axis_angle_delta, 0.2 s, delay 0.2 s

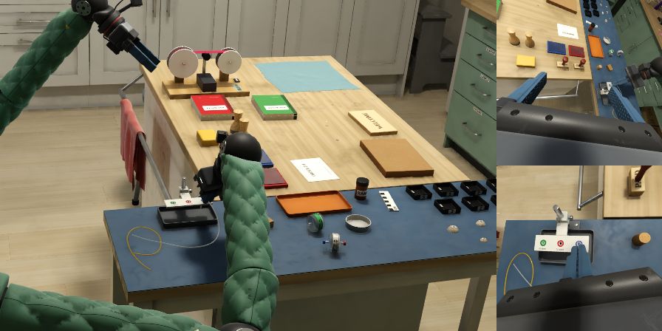R 658 284 865, -19 56 -81, 95 32 0, 1. L 562 589 1077, 72 -30 -63, -20 -95 23, 110. Camera 310 -1343 1783, 23 86 -45, 97 -22 8

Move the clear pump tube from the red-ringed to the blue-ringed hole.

right position: 0.0 0.0 0.0; gripper: 3.5
left rotation: 0.58 -0.81 0.02 0.1
